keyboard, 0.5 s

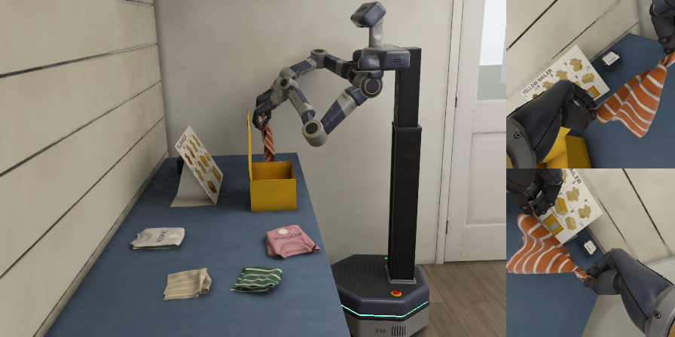R 32 456 2469, -13 98 13, -96 -9 -28, 0, tips 15 43 125, 21 54 127, 3 49 126, -13 47 121, -27 49 110. L 22 475 2280, -8 99 8, 99 8 -9, 0, tips 15 -44 122, 22 -56 125, 4 -57 125, -12 -53 122, -27 -56 109. Base. Camera 728, -1 29 96, 100 4 0

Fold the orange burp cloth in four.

R> a7 f7 w2 i1 e8 j1 L> a1 r10 s2 k4 q1 j1
